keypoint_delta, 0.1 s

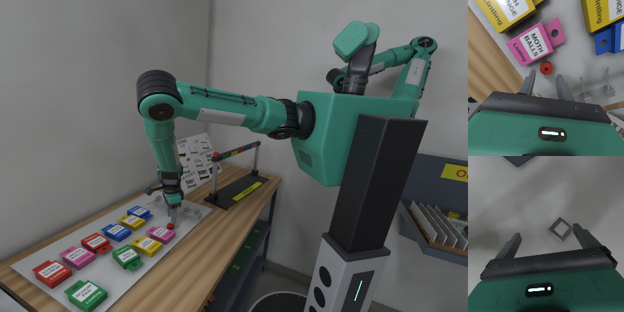R 612 57 1164, 69 57 44, -67 74 8, 110. L -211 544 781, 1 100 0, -49 1 87, 43. Base. Camera 608, 3 31 95, 100 -9 0

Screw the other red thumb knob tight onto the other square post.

R500500500501500500501499500 L499507495498500500500501501 B500500500
